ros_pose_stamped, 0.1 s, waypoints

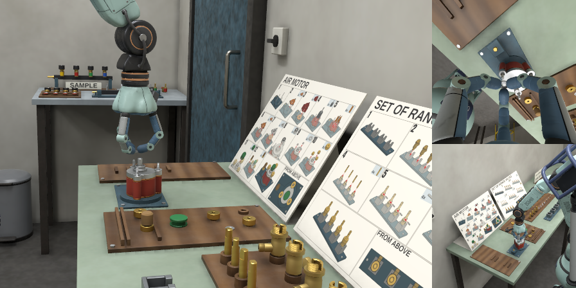R 352 61 92, 0 -1 -100, 42 -91 1, 11, tips 0 -14 132, 12 6 133, -12 7 133. Base. Camera 225 -1052 364, 27 94 -22, 96 -26 4
pose: {position: {x: 0.3523, y: 0.0606, z: 0.0919}, orientation: {x: 0.977, y: 0.215, z: -0.001, w: 0.006}}
gripper: {position: 0.0110}
thumb: {thumb_x: 0.0000, thumb_y: -0.0135, thumb_z: 0.1324}
index: {index_x: 0.0119, index_y: 0.0064, index_z: 0.1327}
middle: {middle_x: -0.0117, middle_y: 0.0066, middle_z: 0.1328}
base: {forward: 0.0000, left: 0.0000, turn_left: 0.000}

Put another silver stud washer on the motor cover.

pose: {position: {x: 0.3515, y: 0.0635, z: 0.0838}, orientation: {x: 0.977, y: 0.215, z: -0.002, w: 0.002}}
gripper: {position: 0.0000}
thumb: {thumb_x: 0.0000, thumb_y: -0.0106, thumb_z: 0.1307}
index: {index_x: 0.0071, index_y: 0.0038, index_z: 0.1298}
middle: {middle_x: -0.0069, middle_y: 0.0039, middle_z: 0.1297}
base: {forward: 0.0003, left: -0.0004, turn_left: 0.000}
